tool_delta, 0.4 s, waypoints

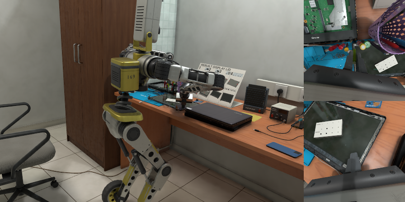R 245 548 1726, 7 78 63, 99 2 -13, 0. L 157 452 2053, 5 100 4, 43 2 -90, 10. Base. Camera 1320, 1 29 96, 100 -4 0

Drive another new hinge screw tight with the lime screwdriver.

R499500502500499500500 L500499502500500513490 B500500500
